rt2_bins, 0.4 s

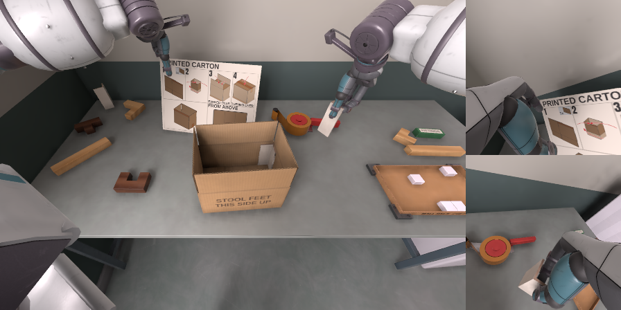R 800 7 1032, -20 8 -98, 90 -38 -21, 0, tips 22 29 155, 29 49 142, 7 49 133. L 662 604 1099, 17 15 -97, -59 -78 -22, 46, tips 21 -13 153, 21 -103 155, 8 -54 92. Base. Head 31 50. Camera 195 40 1406, 55 33 -77, 52 -86 0

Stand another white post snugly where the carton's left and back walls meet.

0 121 132 194 127 129 132 255 128 128 128 128 128 128 128 128 128 128 128 128 128 128 128 157 128 128 128 128 128 128 128 128 128 128 128 128 128 128
